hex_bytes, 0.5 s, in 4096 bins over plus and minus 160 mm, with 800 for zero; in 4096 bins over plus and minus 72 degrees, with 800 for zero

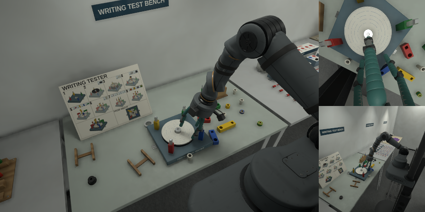R 103 697 615, -26 96 10, -16 -14 98, 79. Base. Camera 786, -4 66 75, 100 7 0

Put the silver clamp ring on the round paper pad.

A709C75457FB7C187F7DC800800800
